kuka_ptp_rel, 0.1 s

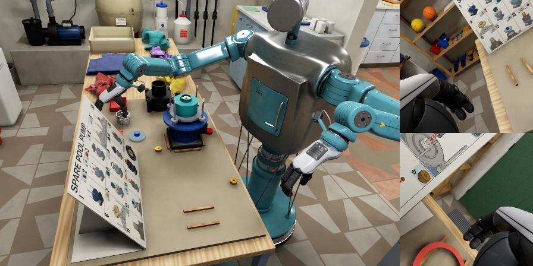R joints 74 26 -42 70 31 -80 34, 701 -269 126, 1 -1 -100, 98 -18 1, 78, tips 15 -3 125, 21 91 125, 4 88 125. L joints 103 94 -78 129 77 -71 37, 432 391 212, 0 0 -100, -100 1 0, 47, tips 15 -16 125, 24 -78 126, 7 -78 125. Torso joints 245. Base. Camera 954 649 735, -48 -65 -59, -83 55 7

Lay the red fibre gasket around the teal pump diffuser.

R: PTP_REL {A1 -0.05, A2 -0.08, A3 -0.01, A4 -0.49, A5 -0.04, A6 0.44, A7 -0.19}
R: GRIP(81.3)
R: SET_thumb({thumb_x 0.0, thumb_y -3.0, thumb_z -0.2})
R: SET_index({index_x 0.0, index_y 9.4, index_z -0.1})
R: SET_middle({middle_x 0.0, middle_y 12.5, middle_z 0.0})
L: GRIP(47.3)
